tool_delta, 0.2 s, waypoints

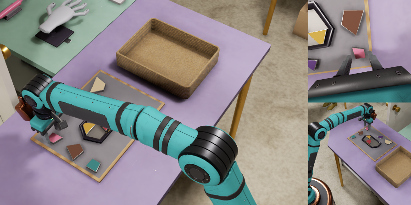R -325 1257 855, 0 100 0, -50 0 -87, 49. Camera 1301, 1 79 62, 100 -1 0

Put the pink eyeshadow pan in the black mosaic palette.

R501499512500500500500
